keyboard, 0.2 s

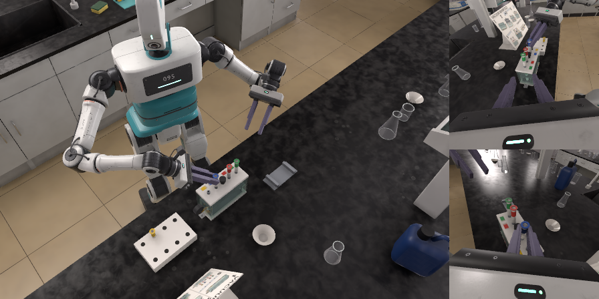R -26 1163 766, 81 58 12, 15 0 -99, 14. L 125 1113 972, -35 57 -74, -90 0 43, 46. Base. Camera 1357, 1 79 62, 100 -1 0

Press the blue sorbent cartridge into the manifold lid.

R> f3 x14
